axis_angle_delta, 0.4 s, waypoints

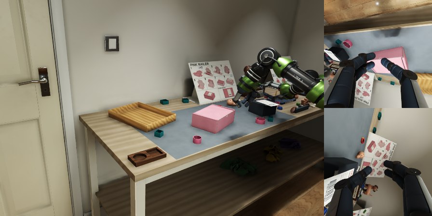R 562 -96 968, 98 14 -17, 10 39 92, 27, tips 0 -23 145, 12 21 146, -12 21 147. L 460 241 971, 34 -34 -88, 29 93 -25, 12, tips 0 15 145, 12 -14 146, -12 -14 146. Base. Camera -150 1115 1277, 78 -54 -32, -57 -82 3

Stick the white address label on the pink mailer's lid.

right position: -5.8 -7.1 -7.6; rotation: 0.65 0.36 -0.67 32.8; gripper: 2.7; thumb: 0.0 0.0 0.0; index: 0.0 0.0 0.0; middle: 0.0 0.0 0.0
left position: 0.0 0.0 0.0; gripper: 1.3; thumb: 0.0 0.0 0.0; index: 0.0 0.0 0.0; middle: 0.0 0.0 0.0
base: 0.0 0.0 0.0
